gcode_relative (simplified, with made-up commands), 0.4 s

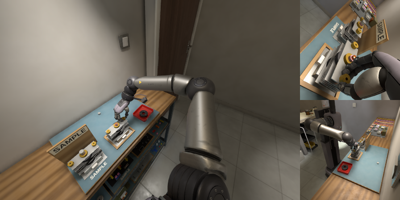R 477 -210 119, 0 -1 -100, 6 100 -1, 12, tips 12 28 104, 20 52 105, 5 52 105, -8 36 47. Base. Camera 112 -60 584, 54 -51 -67, -69 -73 0

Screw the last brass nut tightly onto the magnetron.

G91 G1 X-0.9 Y0.4 Z0.5 A0.4 B0.0 C-32.2 S0.0
M100 (thumb) -0.8 -7.9 2.3
M100 (index) 0.5 3.9 1.0
M100 (middle) 0.2 4.3 2.3
